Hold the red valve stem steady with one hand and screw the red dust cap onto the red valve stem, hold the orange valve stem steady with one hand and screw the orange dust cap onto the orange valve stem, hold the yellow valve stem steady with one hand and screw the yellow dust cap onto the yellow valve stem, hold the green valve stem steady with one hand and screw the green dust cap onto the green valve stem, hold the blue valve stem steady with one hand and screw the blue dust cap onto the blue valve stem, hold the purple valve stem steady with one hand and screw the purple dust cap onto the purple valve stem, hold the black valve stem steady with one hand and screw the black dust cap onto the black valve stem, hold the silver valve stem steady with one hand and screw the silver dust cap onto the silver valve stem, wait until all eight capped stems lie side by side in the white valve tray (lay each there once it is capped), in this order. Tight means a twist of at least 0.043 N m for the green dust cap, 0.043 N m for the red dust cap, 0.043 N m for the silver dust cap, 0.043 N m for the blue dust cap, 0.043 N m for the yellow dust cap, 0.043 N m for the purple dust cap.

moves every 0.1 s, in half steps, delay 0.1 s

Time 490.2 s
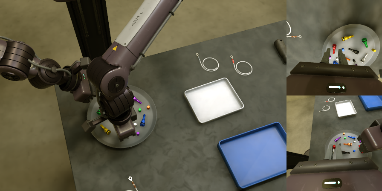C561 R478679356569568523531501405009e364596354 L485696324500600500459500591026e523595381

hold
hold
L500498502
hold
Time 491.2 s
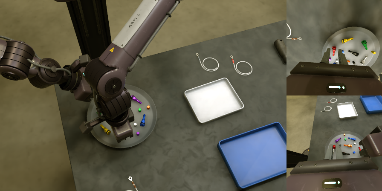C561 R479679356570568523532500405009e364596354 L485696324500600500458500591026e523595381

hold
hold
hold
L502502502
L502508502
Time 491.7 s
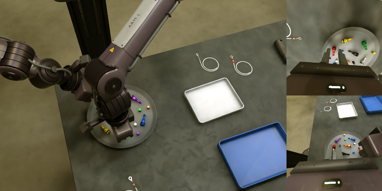C561 R479679356570568523532500405009e364596354 L485696324500600500458500591026e523595381

L504514503
L504520503
L501524504
L501524504
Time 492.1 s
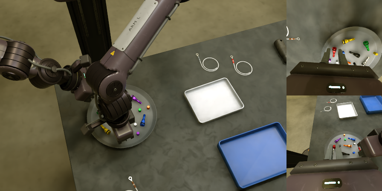C561 R479679356570568523532500405009e364596354 L485700324500600500458500591026e522598380

L502516502
L502508502500500500474
L501504504
hold
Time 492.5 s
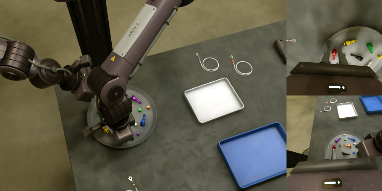C561 R479679356570568523532500405009e364596354 L485703324500600500458500591026e522600380

L502498502
hold
hold
L502496502
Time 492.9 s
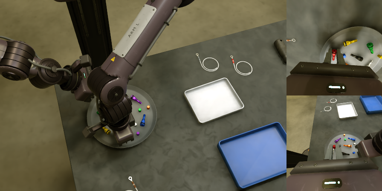C561 R479679356570568523532500405009e364596354 L485704324500600500458500591015e522600380

R502500502492492499500 L501488504
R504498503481482495500 L501476504
R506498501465466490500e507504495 L501462504500498502500
R509498497450452485500 L501454506500492502500
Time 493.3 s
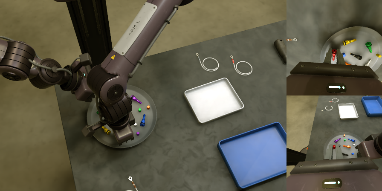C561 R479679356569568523541489409009e365596354 L485700324500600500458500591015e523596380

R509498495442442482500 L506464509499474508500
R511496496441442479500 L509480516498454514500
R513496496452454483500 L512490524498430520500
R511498496467470490500 L513494531501412527500
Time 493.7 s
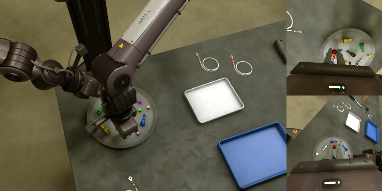C561 R481678355570568523567449447009e367594353 L486693326493600498435497576015e536596384

R511498496483484495500 L516498533509404532500
R511496496 L517498531514400535500
R509496495 L515496531518400538500
R509498495 L514494533524402539500
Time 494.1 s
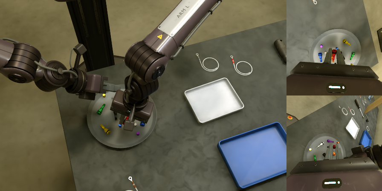C561 R484678353570568523570441460009e370594352 L490693332472596491404473510015e557607396

R511498498 L514494533530404540500
R511496496 L516496533533408540500e557544571
R509496495 L515494531539410543500e548540572
R509496495 L515494531545414546500e540540572
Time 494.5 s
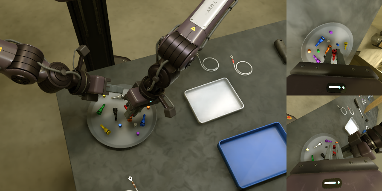C561 R486678352570568523570441460009e372594351 L493692339452586484436453439015e570618412

R509496495 L514494533549418547500
R509498495 L517494531553420546500
R509498495 L517494531551430544500
R511498496 L516494533546444539500
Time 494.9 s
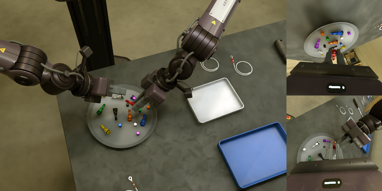C561 R488677350570568523570441460009e374593350 L497691346435573478503474403015e577625429

R511502498 L515494529534462528500
R508504499 L514496525521478518500
R508506501 L509498518510490510500
R508506503 L504498513
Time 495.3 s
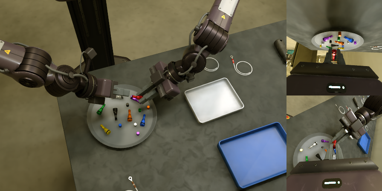C561 R491678350570568523571442460009e376594348 L501690352427565476531500405015e579626437

hold
R502500502
hold
R500500502
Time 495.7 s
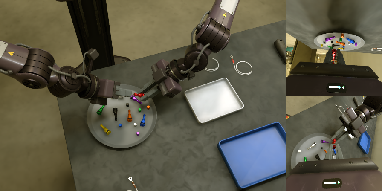C561 R492679350570568523570442460009e377595348 L501690353427564476531500405015e579626438

hold
L500498502
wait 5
R496498501 L498500502
L496500501
hold
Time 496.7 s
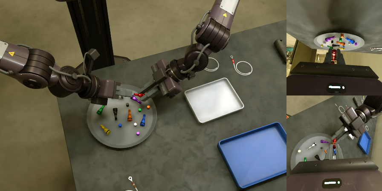C561 R492679350570568523570441460009e377595348 L501690353427564476531500405015e579626438

hold
hold
R503502505
R507504505
R509506506
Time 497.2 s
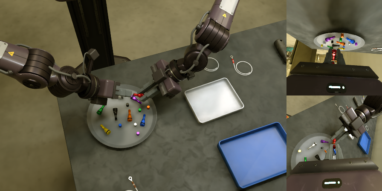C561 R492679350570568523571442460009e378595348 L501690353427564476531500405015e579626438

R509508506
R509508506500500498500
R507506505
R503506505
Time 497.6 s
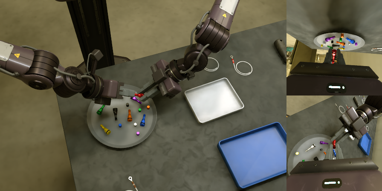C561 R495681351570568523570441460009e380597347 L501690353427564476531500405015e579626438

R504504503
R504504503
R504504503
hold
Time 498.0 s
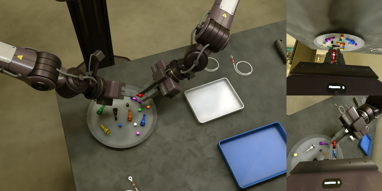C561 R495682351570568523570441460009e381597347 L501690353428565476532500405015e579626438

R502502502506506503500
R502502502534534512500
R501502504565562522500
R501502504579576524500
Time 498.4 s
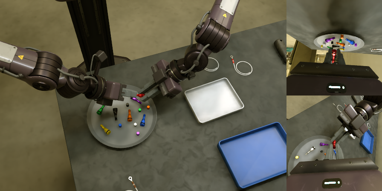C561 R496682351569568523565455438009e380600347 L501691353428565476532500405015e579626438

R502500502581580524500e491530503
R500500502581580526500
R500500502581580526500
R500500502583580525500
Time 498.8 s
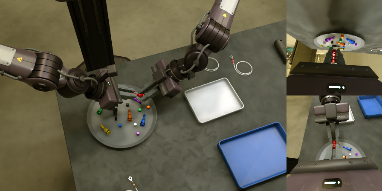C561 R496682351570568523516517403009e377606348 L501690353427564476531500405015e579626438

R500500502581578524500 L496496499
R500500502581578526500
R501500504583578527500e502526502
R501500504583580527500
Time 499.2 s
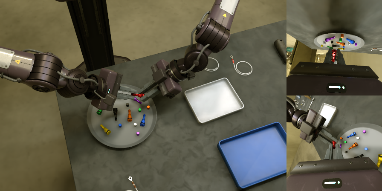C561 R496682351570568523456566440009e376613349 L501690353427564476531500405015e579626438

R501500504581578526500
R499500504581578526500
R499502504583580527500e501524504
R499502504583580527500
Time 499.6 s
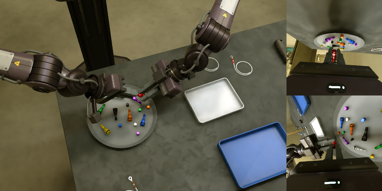C561 R496682351570568523428566521009e375618350 L501690353427564476531500405015e579626438

R499500504583578527500
R501500504581578524500
R501500504581578524500
R499500504583578527500e508522503
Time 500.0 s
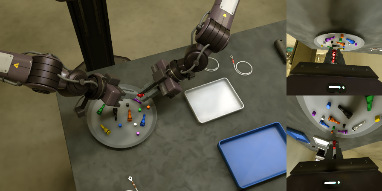C561 R496683351570568523455517588009e374625352 L501690353427564476531500405015e579626438

R501500504583578527500
R501500504583580527500
R501500504581580526500
R501500504581578524500e505522507
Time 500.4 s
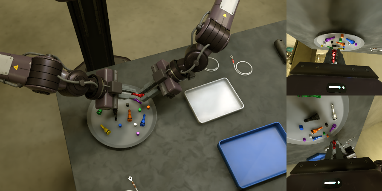C561 R496683351570568523515455588009e375630353 L501690353427564476531500405015e579626438

R501500504583578525500
R499500504583578527500
R499500504575574523500
R501502504546546514500
